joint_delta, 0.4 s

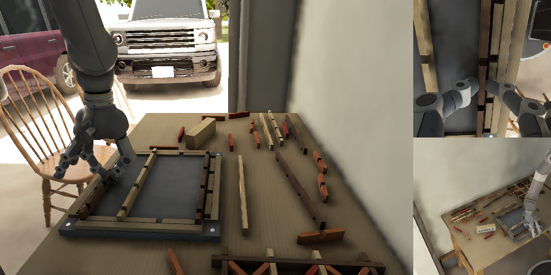R joints -14 35 10 137 -21 15 -145, 359 139 51, -8 0 -100, -100 0 8, 6, tips 0 -16 176, 30 108 169, 0 13 178, -30 108 169. Torso joints 881. Base. Camera 647 -366 396, -8 89 -44, 100 8 -3

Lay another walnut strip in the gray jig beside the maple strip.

R497506497498499494504504t500498500i500500500m500502500r500500500 B500500500
